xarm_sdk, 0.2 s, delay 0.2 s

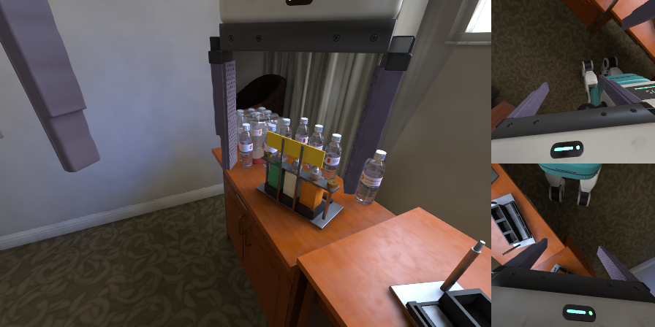R 367 62 317, 0 0 -100, 0 100 0, 128. L 250 277 366, 0 0 -100, 0 -100 0, 128. Base. Head 20 30. Camera 155 32 442, 81 30 -50, 35 -94 0
right.set_servo_cartesian([367.5, 61.7, 317.1, 179.9, 0.0, -180.0])
right.set_gripper_position(850)
left.set_servo_cartesian([249.5, 277.2, 366.4, -180.0, 0.1, 0.0])
left.set_gripper_position(850)
base.move(0.0, 0.0, 0.0)
head.move(20.4, 29.9)

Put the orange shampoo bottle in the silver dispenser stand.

right.set_servo_cartesian([367.5, 60.7, 317.2, 179.9, 0.0, -180.0])
left.set_servo_cartesian([249.2, 277.1, 366.5, -180.0, 0.0, 0.0])
base.move(0.0, 0.0, -14.0)
